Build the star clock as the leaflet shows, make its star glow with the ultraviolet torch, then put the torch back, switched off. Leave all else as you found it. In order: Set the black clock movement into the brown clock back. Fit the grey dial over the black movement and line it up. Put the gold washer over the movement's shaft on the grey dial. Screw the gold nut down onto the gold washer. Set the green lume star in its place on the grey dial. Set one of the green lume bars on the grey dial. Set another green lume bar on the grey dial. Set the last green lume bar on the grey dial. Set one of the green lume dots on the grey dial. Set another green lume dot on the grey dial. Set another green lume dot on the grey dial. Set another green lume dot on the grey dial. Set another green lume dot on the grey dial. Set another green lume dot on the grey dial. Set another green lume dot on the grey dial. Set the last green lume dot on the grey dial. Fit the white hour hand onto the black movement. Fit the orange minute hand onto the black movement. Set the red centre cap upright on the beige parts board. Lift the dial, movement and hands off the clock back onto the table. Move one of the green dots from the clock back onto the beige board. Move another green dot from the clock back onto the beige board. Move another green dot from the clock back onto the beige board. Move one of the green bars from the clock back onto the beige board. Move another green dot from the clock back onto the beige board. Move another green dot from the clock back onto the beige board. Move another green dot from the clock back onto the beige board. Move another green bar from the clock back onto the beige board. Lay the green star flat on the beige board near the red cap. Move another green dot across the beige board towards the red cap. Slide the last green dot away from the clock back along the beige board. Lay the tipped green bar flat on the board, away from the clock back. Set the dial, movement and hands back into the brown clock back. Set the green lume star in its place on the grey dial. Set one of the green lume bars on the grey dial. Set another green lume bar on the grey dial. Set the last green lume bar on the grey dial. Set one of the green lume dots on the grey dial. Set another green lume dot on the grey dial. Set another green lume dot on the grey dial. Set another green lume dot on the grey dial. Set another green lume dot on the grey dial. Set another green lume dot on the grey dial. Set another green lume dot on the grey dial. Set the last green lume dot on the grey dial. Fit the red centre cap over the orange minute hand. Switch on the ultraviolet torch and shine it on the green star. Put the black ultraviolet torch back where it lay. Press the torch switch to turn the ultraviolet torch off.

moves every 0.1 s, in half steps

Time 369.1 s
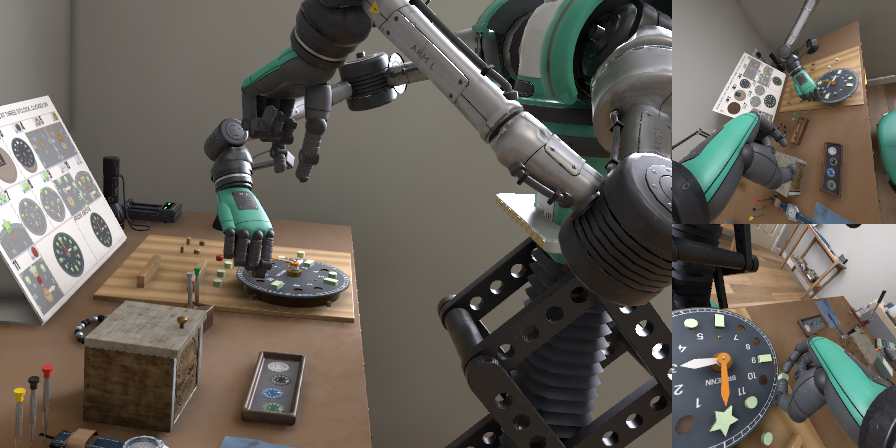C514 R481594518499600500550500413002t518534606i518558608m507544567r491540559l479540554e519520592 L493536447500600500559500419018t515476624i515431626m507457574r490460566l479461560e565531389

R612500501499496497500t500506497i501492496m500500497r499501497l500500498e532494562
R584516500t501507496i502491495m500500497l500501498
R554522500499498497500t501508496
R523518500t501507496i502492495m500501498r500501499
R507508500500498500500t500504498i501495497l500501499
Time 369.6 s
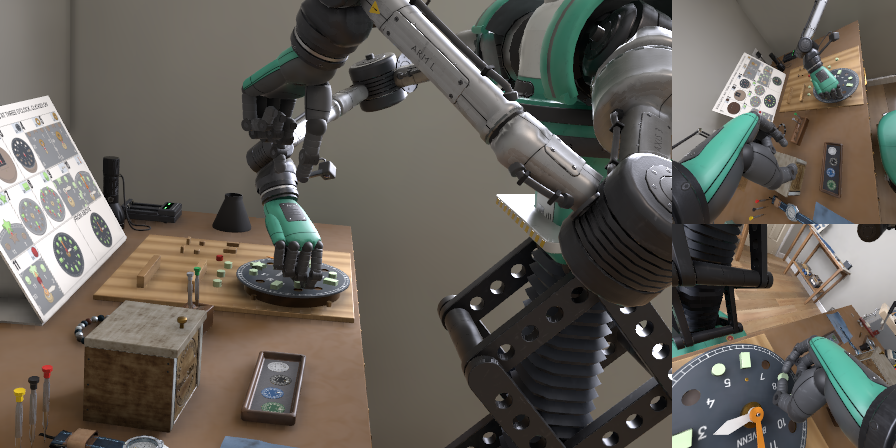C514 R496598518500600500551500414002t518534606i519558608m507545563r490542557l479541551e524520602 L493536447500600500559500419018t515476624i515431626m507457574r490460566l479461560e565532389

Rt499503498r500502499
Rl500501500
R500498500m500500501
R499500497503500499500
R499500494506500501500
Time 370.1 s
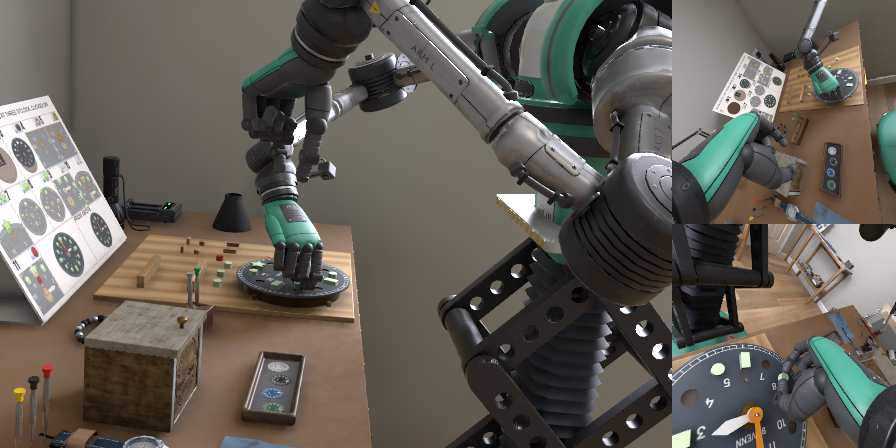C514 R497598518500600501552501415003t517534606i519558608m507545564r490543556l478542551e524520601 L493536447500600500559500419018t515476624i515431626m507457574r490460566l479461560e565532389

hold
R501500498
R500502500
R500504500
R500504500
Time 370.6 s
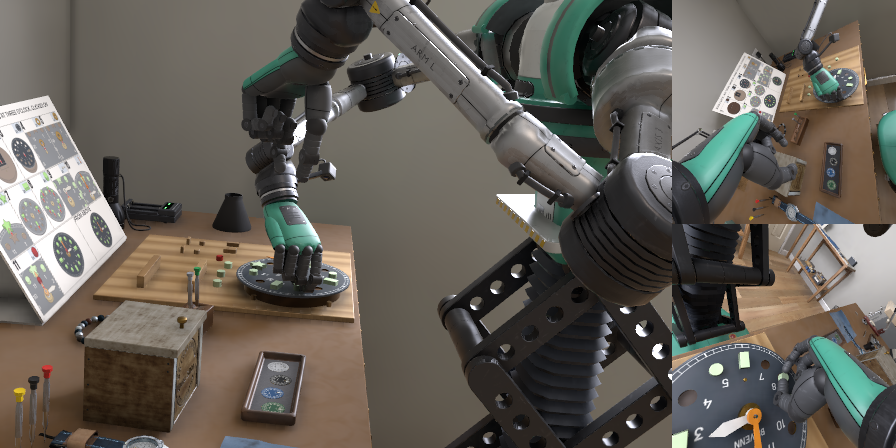C514 R496599517499600503552503415003t517534606i519558608m507545564r490543556l478542551e523520600 L493536447500600500559500419018t515476624i515431626m507457574r490460566l479461560e565532389

R500504500
R500504500
R500504500
R500504500
Rt501503499
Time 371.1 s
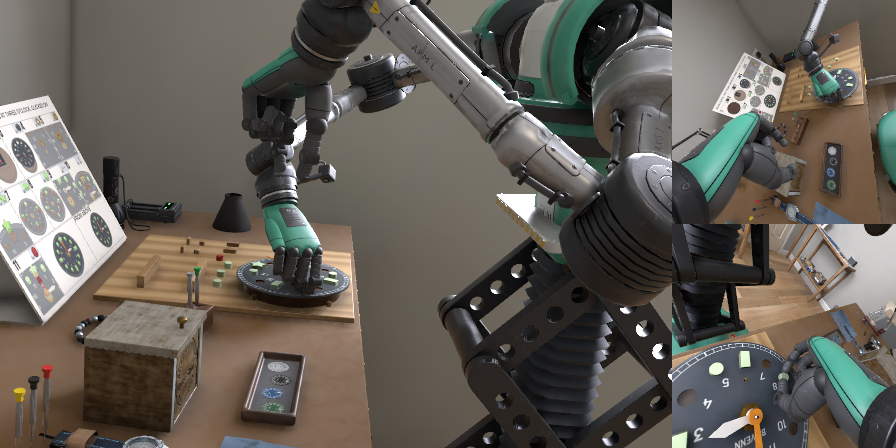C514 R496599517499600503552503415003t517534606i519558608m507545564r490543556l478542551e523521600 L493536447500600500559500419018t515476624i515431626m507457574r490460566l479461560e565532389

Rt501504498i501494497
Rt501505498i501493496m500500499
Rt500504498i500494497
Rt500501499i500498499m499500500
R500500500t500499500i500501500m500500501
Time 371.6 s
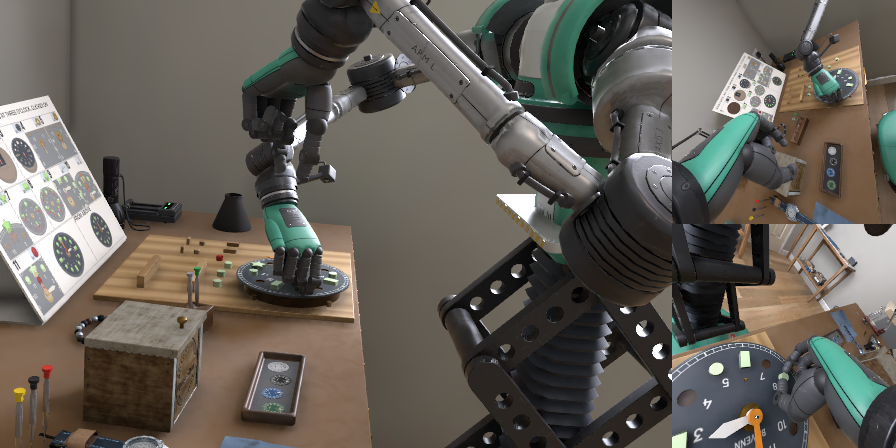C514 R496599517499600503552503415003t518534606i518558608m506545563r490543556l478542551e523521600 L493536447500600500559500419018t515476624i515431626m507457574r490460566l479461560e565532389

Rt500498500
Rt500497501i500502500
R500496500t500497501i500503500
R502492501t500495500i500507500m500500501r500499501l500499501
R502486501t499497500i499506500m500499505r500500503l500500503
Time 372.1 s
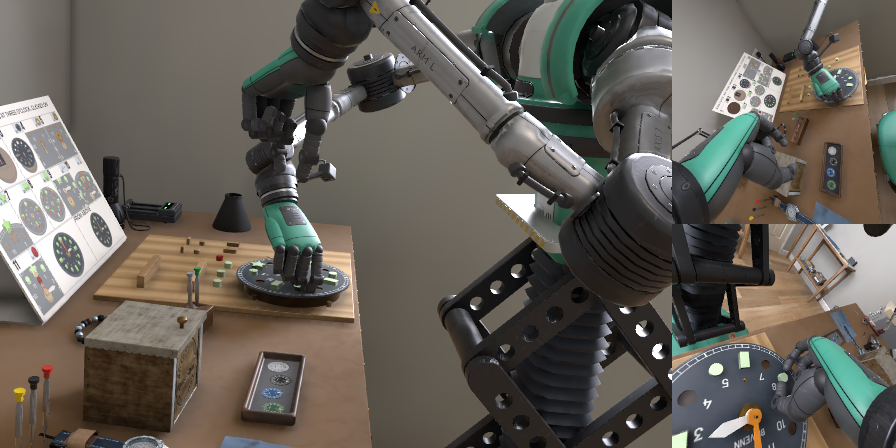C514 R497599517499600503552503415011t518528606i518564608m507545564r490542557l478542552e523520600 L493536447500600500559500419018t515476624i515431626m507457574r490460566l479461560e565532389

R499476502501502498500m500498507r500499504l500499504
R491456511501512498500m500499507r500497505l501498506
R478442524500526500500m500500505r500497504e515466537
R459448547497544501500r500498504l500500502e528466550
R441466569497558501500m499500502r500500502l500500502e540472557
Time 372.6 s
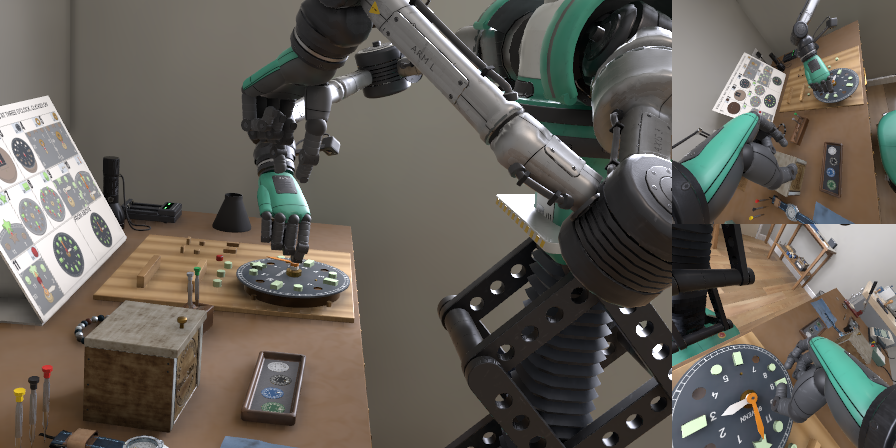C514 R490587524500600502530502405012t517528607i517566608m507544573r490539564l478540558e526515607 L493536447500600500559500419018t515476624i515431626m507457574r490460566l479461560e565532389

R431488582498564499500r500500502
R428508582498566499500m500500501l501499502
R428524582497566501500r500500502
R431534582499566502500r500501501
R434544577499566502500
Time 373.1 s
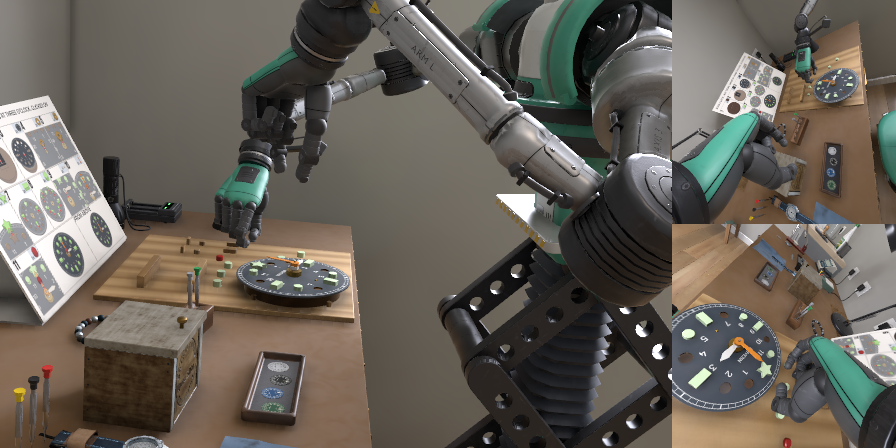C514 R472592545501600500472501404012t517528607i517566608m506543574r490540566l479539560e536513617 L493536447500600500559500419018t515476624i515431626m507457574r490460566l479461560e565532389

R441554569499564502500e510506506
R458552549499552502500e502502501
R476542527501536503500
R492526509501518503500
hold
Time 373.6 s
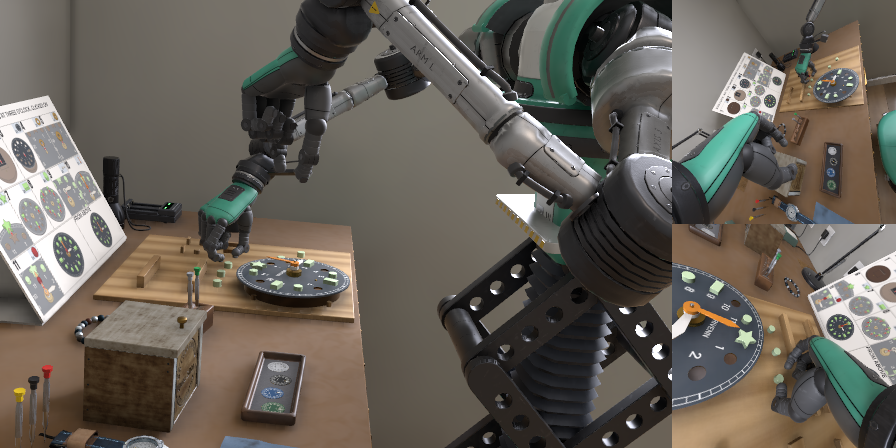C514 R464602554500600499441500419012t517528607i517566608m506543574r490540566l479539560e537514618 L492536447500600500559500419018t515476624i515431626m507457574r490460566l479461560e565532389

hold
R500500500
R500502500t501503500i500497500
R500510500t501505500i501495500
R502516501
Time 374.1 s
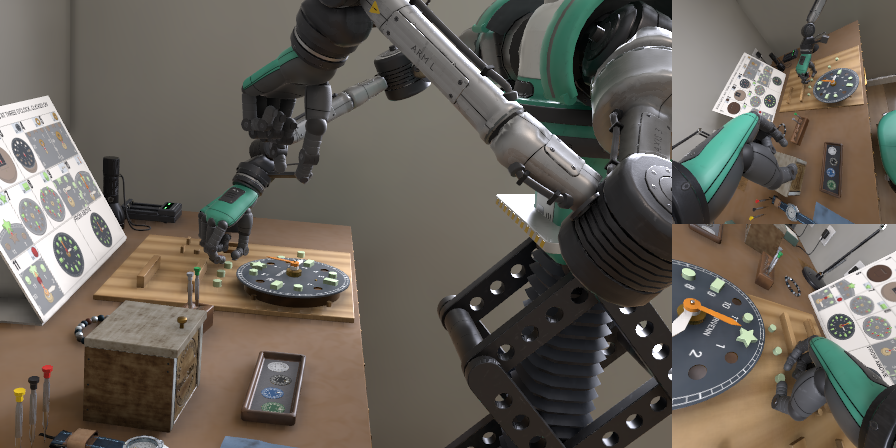C514 R464603555500600500441500419007t518531607i518563608m507543574r490540566l479539560e537515617 L493536447500600500559500419018t515476624i515431626m507457574r490460566l479461560e565532389

R502514501i500495500
R502508501i500495500
Rt500501500i501495500
R500502500i500499500
Rt500502498i500498498m500500499l500500499
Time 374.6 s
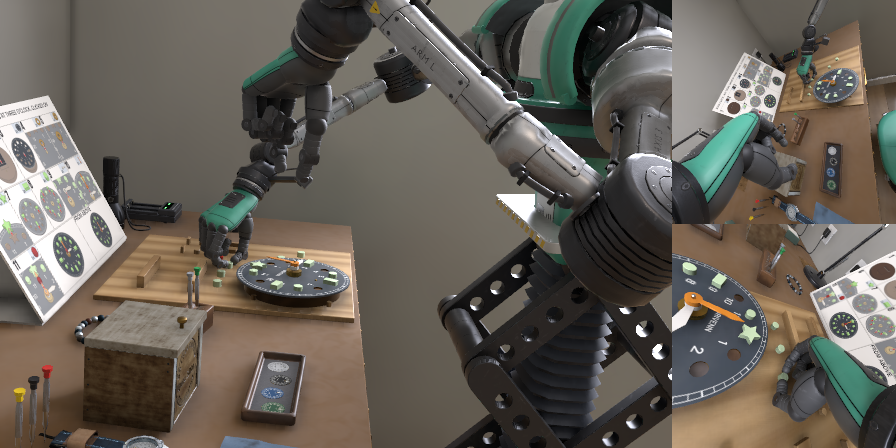C514 R464605555500600500441500419003t518533607i518558608m507543574r490540566l479539560e537516617 L493536447500600500559500419018t515476624i515431626m507457574r490460566l479461560e565532389

Rt501505496i501495496m500500497r500500497l500500497
R500496500t501508495i502492495
R501488498500502500500t501507497m500500497r500500497l501500497
R506462490500506500500i501492497m500500497r500500497l501501497
R514436478500512500500t500504499i500495499m500500497
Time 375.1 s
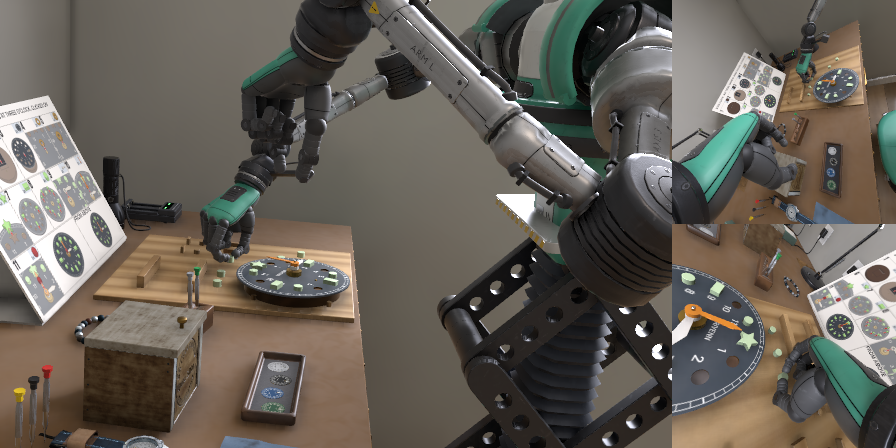C514 R465600553500600500439500421002t518534606i519558608m507544570r490540561l479540555e537514618 L492536447500600500559500419018t515476624i515431626m507457574r490460566l479461560e565532389

R526426455500518500500t500503499m500500497r500500497l500500498
R539434433501524498500t500504498i501494497m500500497r500500497l500500498
R551454414501526498500t500505497m500500497l500500498
R553478406501528498500t500506497i501493496m500500497r500501498l500501498
R550512408498528499500t500507496i501492495m500500497
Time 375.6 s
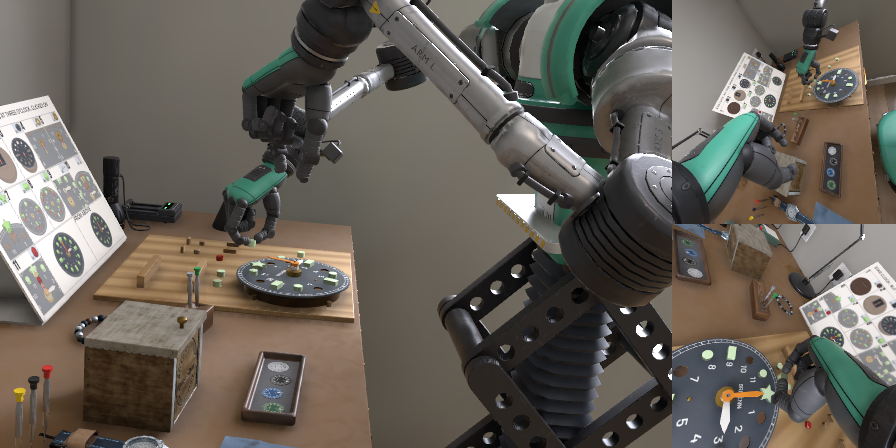C514 R476588534500600501423500436002t518534606i518558608m507544565r490541558l479540552e537510619 L493536447500600500559500419018t515476624i515431626m507457574r490460566l479461560e565532389

R543536419498528499500t501508496i502491495m500501498r500501498l500501499
R529548445500524500500r499501499l500501499
R514544473499516502500m500501499e487532475
R505528491499508502500t500505497i501494496r499501499
R503510499t500504498i501495497r500501499
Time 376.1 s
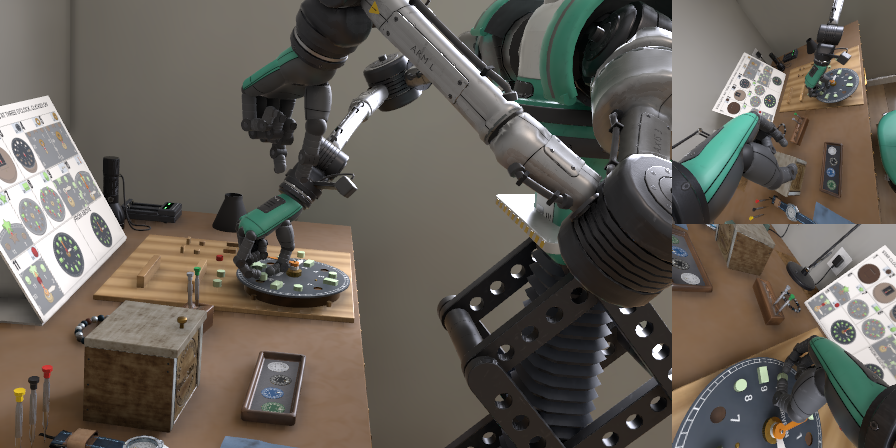C514 R481598524500600500414500448003t518534606i519558608m507545563r490542556l478542551e532520611 L492536447500600500559500419018t515476624i515431626m507457574r490460566l479461560e565532389

Rt500503499i501496498r500502499
Rr500501500
R500500500i500496498m500500501
R496500500503500502500t500503498
R494500499506500506500
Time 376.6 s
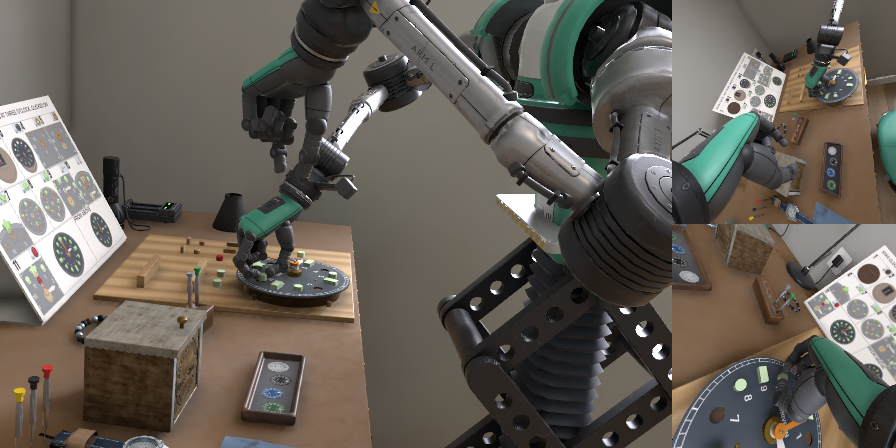C514 R481598524499600501414500448003t518533606i518558608m507545563r490543556l478542551e532520611 L493536447500600500559500419018t515476624i515431626m507457574r490460566l479461560e565532389

R494500499506500506500
R498502499
R500502500
R502502501
R500504500
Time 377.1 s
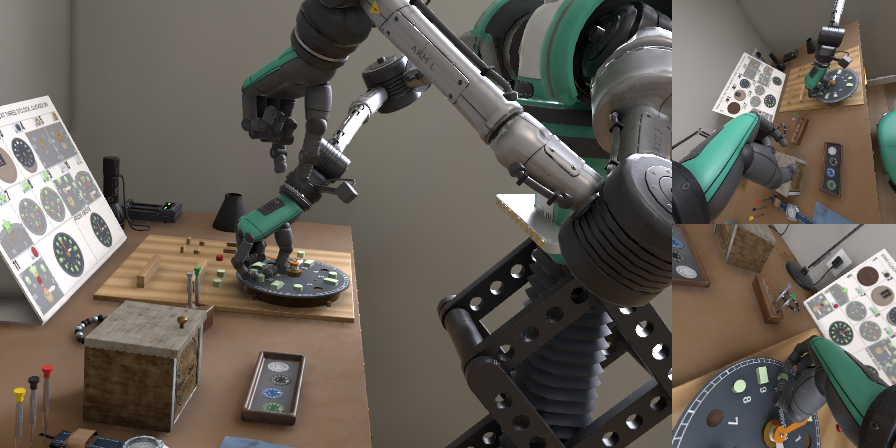C514 R481598524497600503414499448003t518534606i518558608m507545564r490543556l478542551e531521610 L493536447500600500559500419018t515476624i515431626m507457574r490460566l479461560e565532389

R500504500
R500504500
R500504500
R500504500
hold
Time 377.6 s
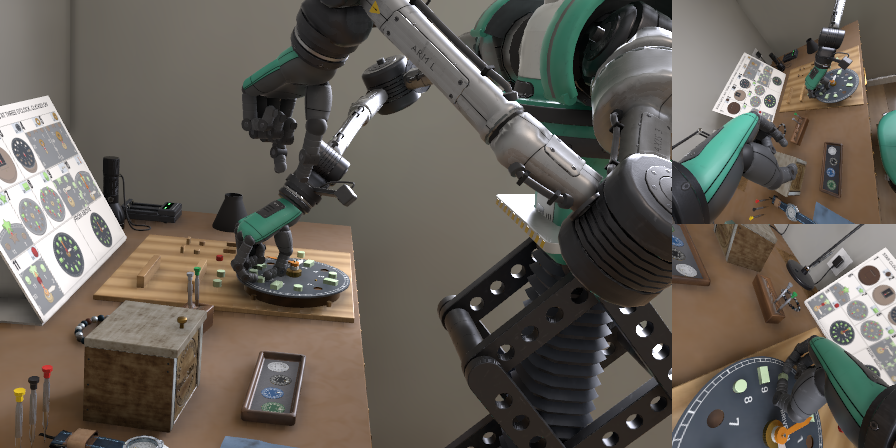C514 R480599524497600503414499448003t518534606i518558608m507545564r490543556l478542551e531521610 L493536447500600500559500419018t515476624i515431626m507457574r490460566l479461560e565532389

Rt500504498i501495497
Rt500505498i501494497m500500499
Rt500506497i501493496
Rt500505498i501494497
Rt500502499i500498499m500500501
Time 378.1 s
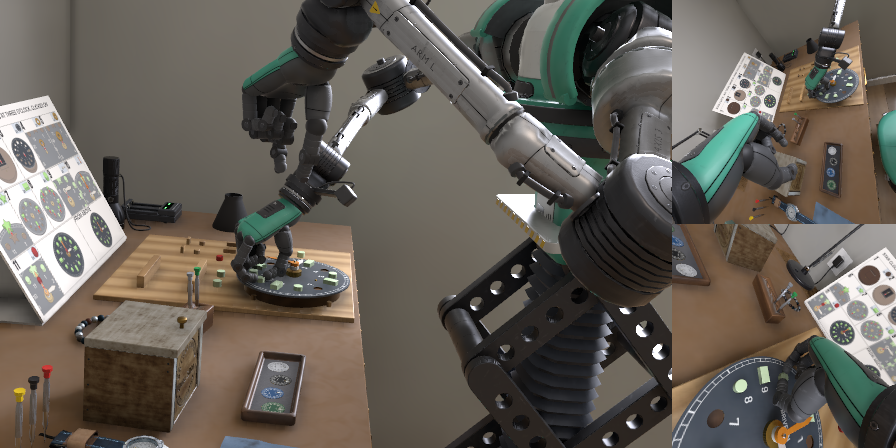C514 R480599524497600503414499448003t518534606i518558608m507545563r490543556l478542551e531521610 L493536447500600500559500419018t515476624i515431626m507457574r490460566l479461560e565532389

R500500500t500499500i500501500m500500501
Rt500498500
Rt500497501i500502500
R500496500t500497501i499503500
R500492500t500495500i499507500m500500502r500499501l500499501
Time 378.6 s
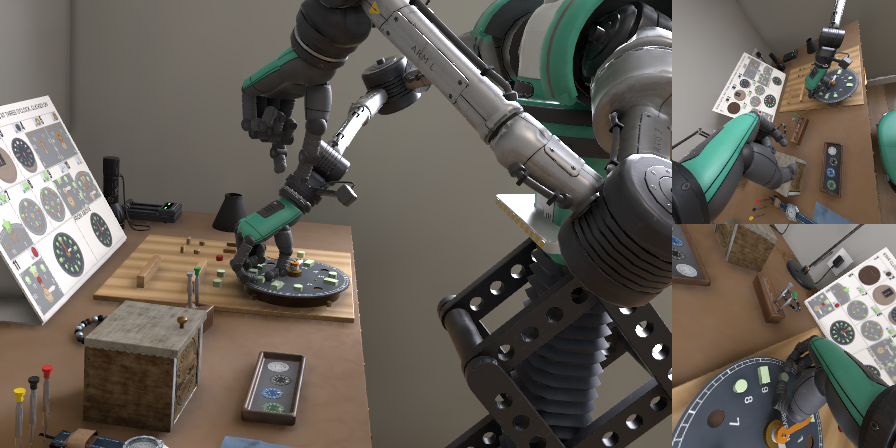C514 R481599524497600503414499448008t518530607i518561608m507545564r490543556l478542551e531521610 L493536447500600500559500419018t515476624i515431626m507457574r490460566l479461560e565532389

R500484500m500499505r500498504l500499504
R499476502500496500500t500498500m500499507r500499503l500499503
R491458511500478500500m500499507r500499507l501499505
R483446520499458497500m500500505r500499505l501499504
R477460526499450497500r500499505l501499504e498432518
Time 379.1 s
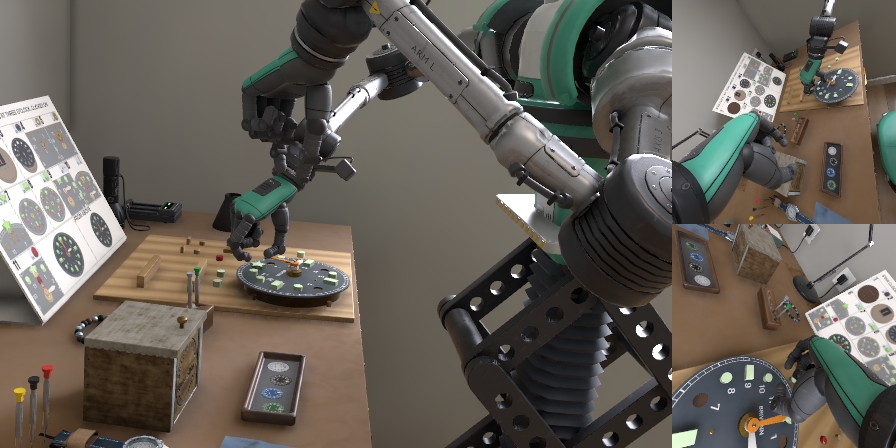C514 R478590526497600502426499432013t518527607i517566608m507544573r490540564l479539557e532515613 L493536447500600500559500419018t515476624i515431626m507457574r490460566l479461560e565532389

R472486530498450499500m500500502r500500502e493442507
R469502530498452499500r500500502
R467506531499454497500l500500501
R467506531499454497500
R467516531499448497500e496538488
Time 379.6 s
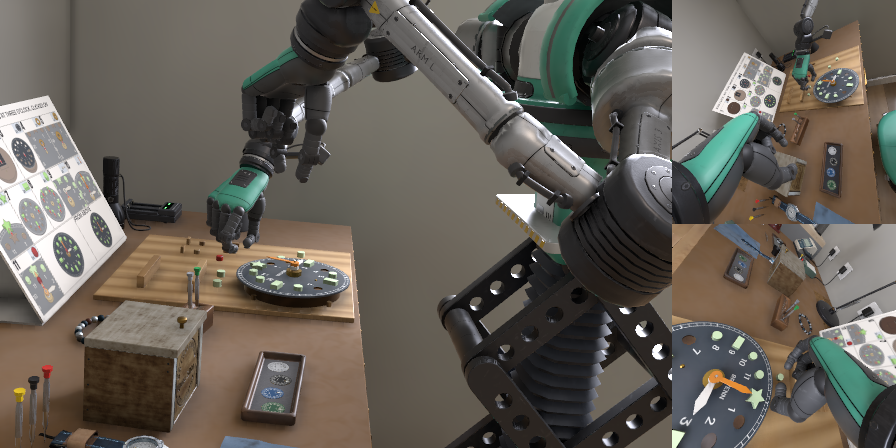C514 R470591535498600501461500408012t518527607i517566608m507543574r490540566l478539560e530506613 L492536447500600500559500419018t515476624i515431626m507457574r490460566l479461560e565532389

R470526529498440499500e495568478
R470534529498438499500e489576465
R470536529500438500500e481570451
R476540523501440498500
R486538515501446498500
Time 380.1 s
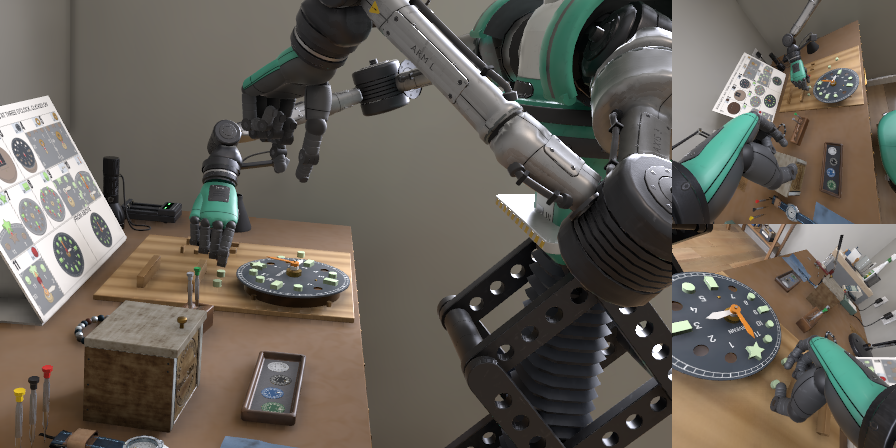C514 R463600541500600500514500401012t518527607i517566608m507543574r490540566l478539560e526523603 L492536447500600500559500419018t515476624i515431626m507457574r490460566l479461560e565532389

R493524507500466500500
hold
R499500502
hold
Rt499503500i500497500
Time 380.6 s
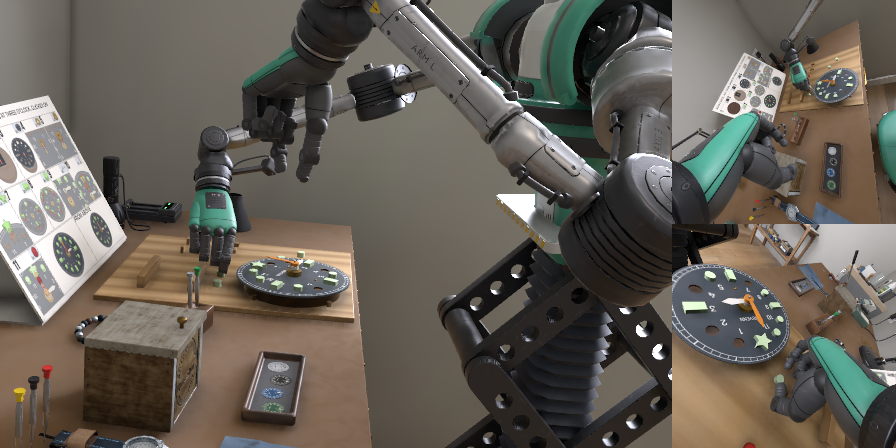C514 R463602542500600499524499403012t518527607i517566608m507543574r490540566l478539560e523525597 L493536447500600500559500419018t515476624i515431626m507457574r490460566l479461560e565532389

R501508503t500505500i501495500
R501516506i501495500
R502516504i501495500
R499508502t500502500i501495500
R499504502i500495500
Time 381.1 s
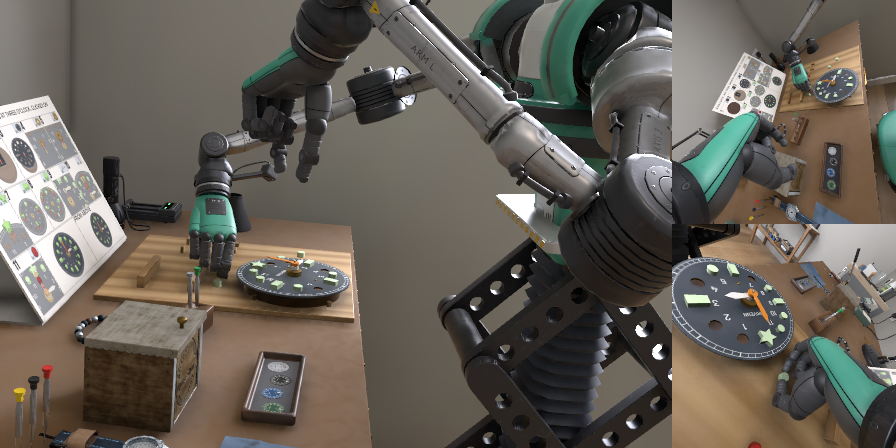C514 R463605543500600500524500403003t518533607i519559608m507543574r490540566l478539560e523526597 L493536447500600500559500419018t515476624i515431626m507457574r490460566l479461560e565532389

R500502500i500499500
Rt500501498i500497498m500500499r500500499l500500499
Rt501505496i501494496m500500497r500500497l501500497
R500496500t501508495i502492495
R503486499t501507497m500500497r500500497l501501497
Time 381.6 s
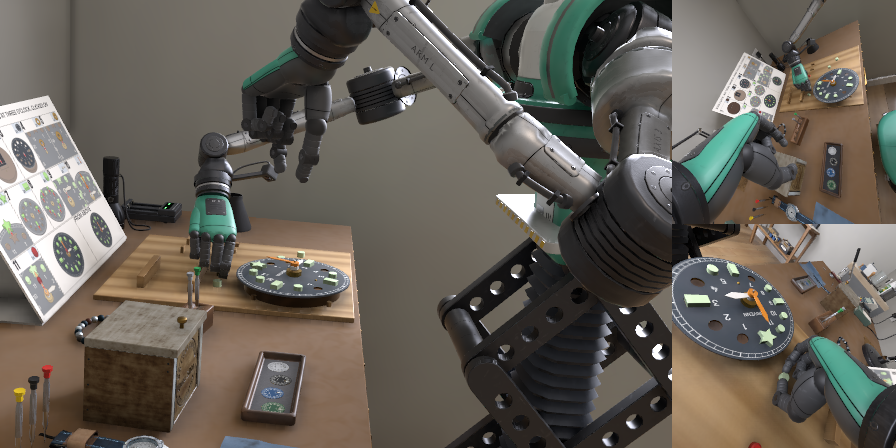C514 R463605543500600500524500403002t518534606i519558608m507544571r490540563l479539557e523526597 L492536447500600500559500419018t515476624i515431626m507457574r490460566l479461560e565532389

R510462495t500509496i501490495m500500497r500500497l501501498
R523438489i501490495m500500497l501500498
R548428476500502500500m500500497r500500497l500500498
R570434466m500500497l500500498e527464555
R589452459501502498500e529468548
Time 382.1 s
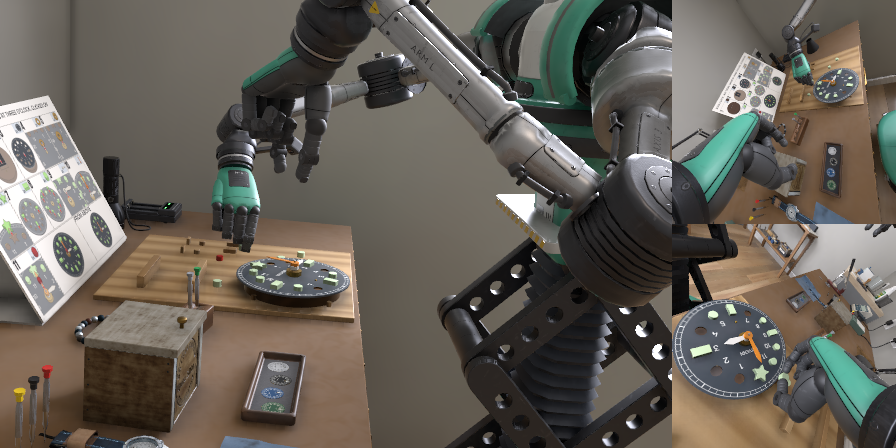C514 R474590537499600500522500403002t518534606i518558608m507544567r490540560l479540554e528520607 L493536447500600500559500419018t515476624i515431626m507457574r490460566l479461560e565532389

R595466453m500500497r500501497l500501498
R600484449499502497500
R600502449498502499500
R595526453498504499500m500501498r500501499l500501499
R582544459t501507497i502491496l500501499e510512504
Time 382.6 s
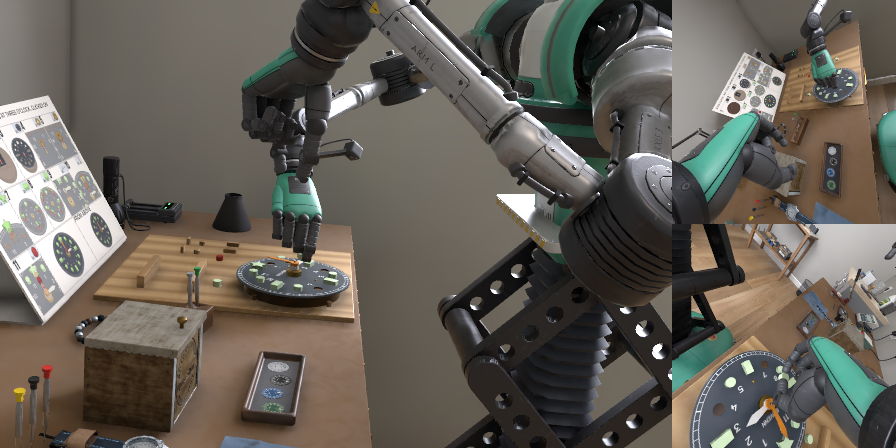C514 R499590524500600500520500402002t518534606i518558608m507544563r490541557l478541552e534518614 L493536447500600500559500419018t515476624i515431626m507457574r490460566l479461560e565532389

R555552473t500504498i501494497
R526546488t500503498r499501499
R509528496t500504498
Rr499501499
R500500500500502500500
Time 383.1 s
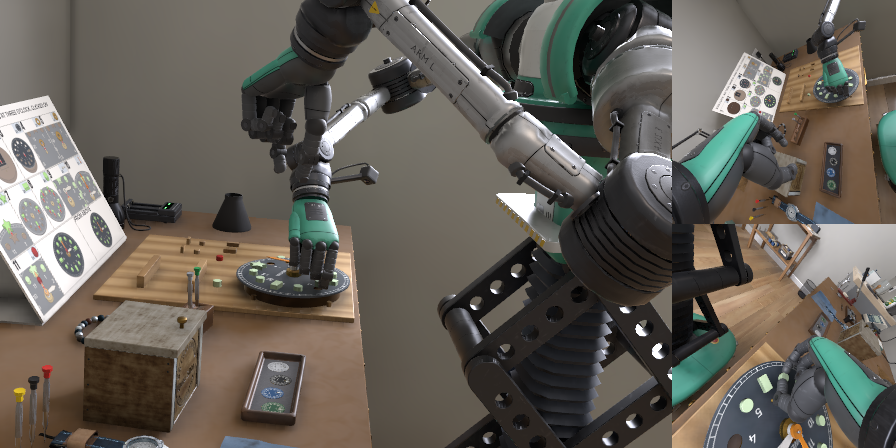C514 R505598522500600500520500402003t518533606i518558608m507545563r490542556l478542551e535521613 L492536447500600500559500419018t515476624i515431626m507457574r490460566l479461560e565531389

hold
R500500500500500500500
hold
hold
R499500497
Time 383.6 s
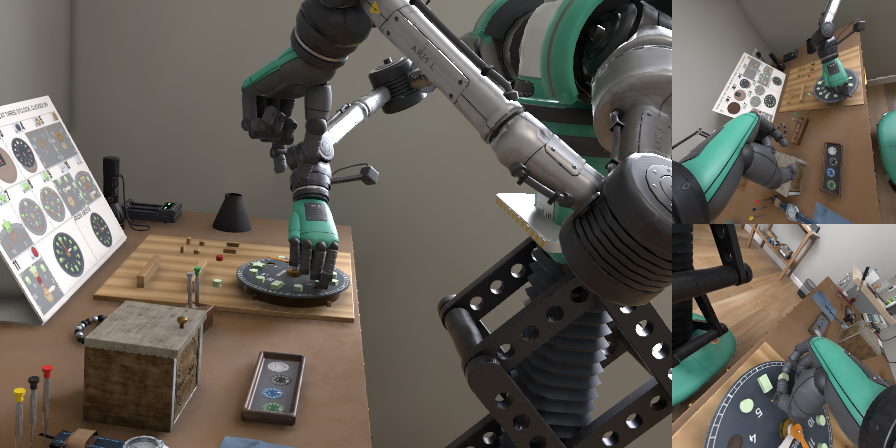C514 R505598522500600500519500402003t518533606i518558608m507545563r489543556l478542551e535521613 L493536447500600500559500419018t515476624i515431626m507457574r490460566l479461560e565531389

R499502494503500499500
hold
hold
R500502500
hold
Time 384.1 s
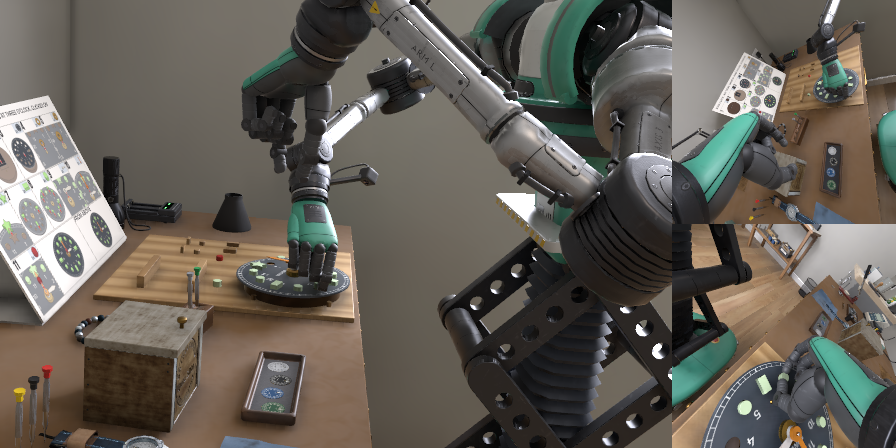C514 R504599521500600501519501402003t518533606i518558608m507545563r489543556l478542551e534521612 L493536447500600500559500419018t515476624i515431626m507457574r490460566l479461560e565531389

R500504500
R500506500
R500506500
R500504500
R500504500t500505498i501493496
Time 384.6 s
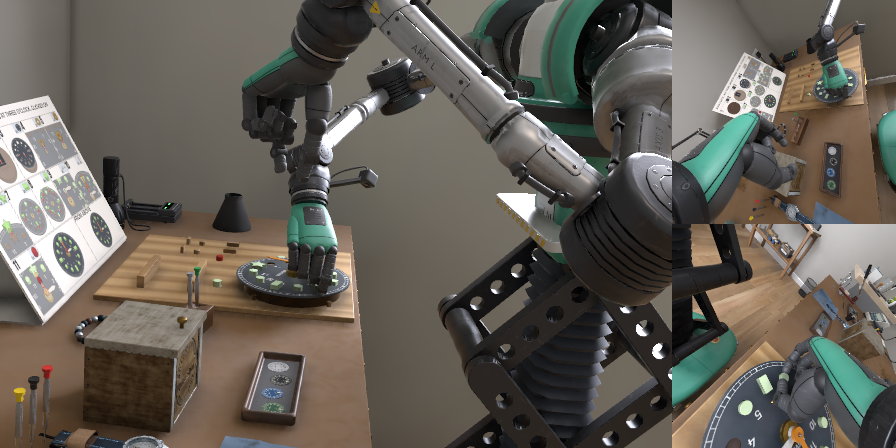C514 R504599521500600501519501402003t518533606i518558608m507545563r489543556l478542551e534522612 L493536447500600500559500419018t515476624i515431626m507457574r490460566l479461560e565531389

Rt500506497i502492495
Rt500507497i502491495
Rt500508496
Ri501490494
R500500500502500501500
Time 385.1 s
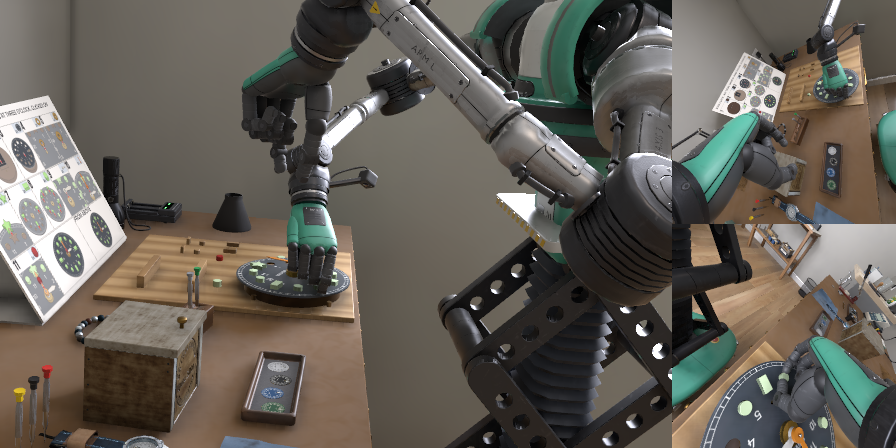C514 R504600521500600501519501402003t518533606i518557608m507545563r489543556l478542551e534522612 L493536447500600500559500419018t515476624i515431626m507457574r490460566l479461560e565531389

R500498500501500503500
hold
Rt500505497i501493496
R498502499t500503499i501495498
R498504499
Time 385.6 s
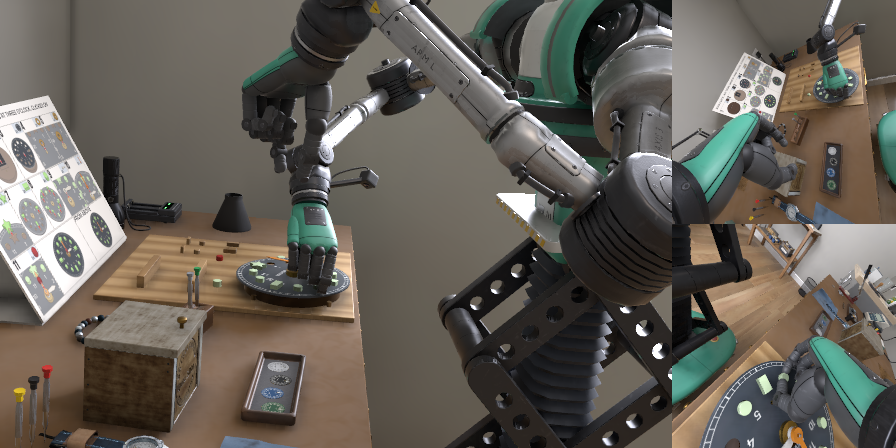C514 R504599521499600501519501402003t518533607i518557608m507545563r489543556l478542551e534522612 L493536447500600500559500419018t515476624i515431626m507457574r490460566l479461560e565531389

R500506500i501495497
R500508500t500505498i501494497
Rt500506497i501493496
Rt500507497
Ri502491496
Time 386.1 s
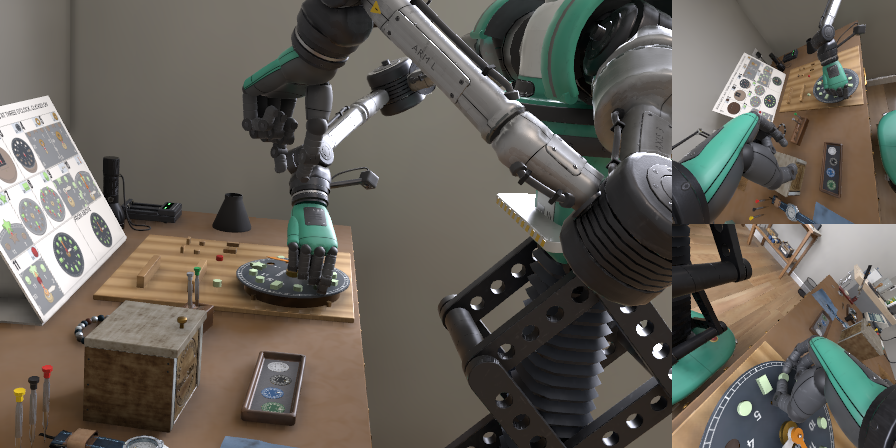C514 R504600521499600501519501402003t518533607i518557607m507545563r489543556l478542551e534522612 L493536447500600500559500419018t515476624i515431626m507457574r490460566l479461560e565531389

Rt500508496i502491495
R500506500502500501500
R500502500503500502500
R500498500
hold
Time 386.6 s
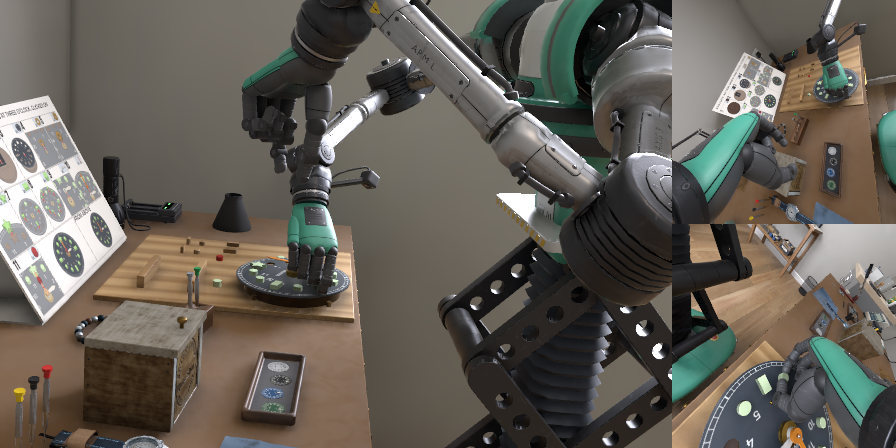C514 R504599521498600502519502402003t518533606i519557607m507545563r489543556l478542551e533522612 L493536447500600500559500419018t515476624i515431626m507457574r490460566l479461560e565531389

R500500500502500501500
R500502500
R500504500
R500506500
R500508500
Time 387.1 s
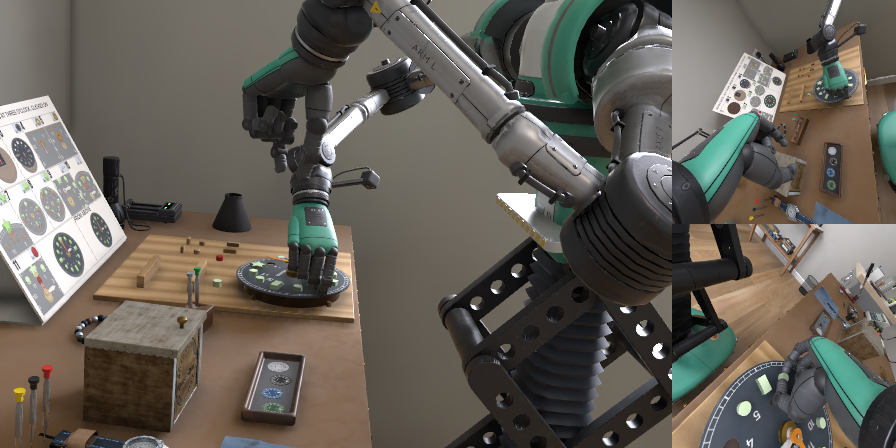C514 R504600520498600502519503402003t518533606i519557607m507545563r489543556l478542551e533522612 L493535447500600500559500419018t515476624i515431626m507457574r490460566l479461560e565531389

hold
R500508500
hold
hold
Rt500504498i500495498
